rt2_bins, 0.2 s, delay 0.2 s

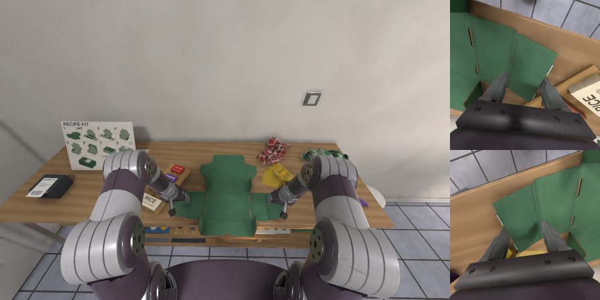R 436 -253 891, 24 9 -97, 10 99 11, 67. L 447 229 891, 23 -10 -97, -6 99 -11, 67. Base. Camera 26 0 1655, 72 0 -69, 0 -100 0

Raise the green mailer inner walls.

0 127 138 139 145 129 135 77 127 118 139 111 130 121 76 128 128 128
